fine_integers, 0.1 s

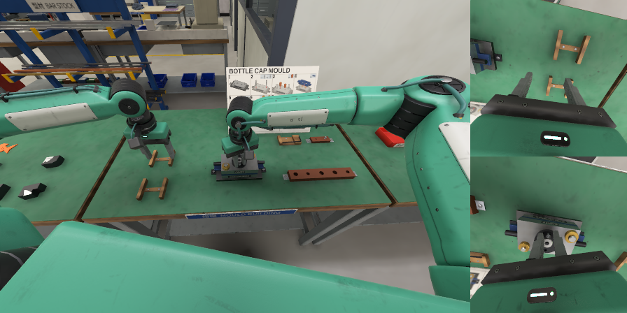R 481 60 91, 0 -1 -100, -54 84 -1, 20. L 429 327 137, -1 0 -100, -22 98 1, 67. Camera 131 15 544, 63 11 -77, 17 -98 0
48127,5965,9055,-8924,30116,-140,1971,42930,32697,13685,3440,-31150,-76,6711

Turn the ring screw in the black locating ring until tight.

48170,6007,9062,-10612,29569,-133,61,42914,32712,13693,3442,-31154,-92,6711
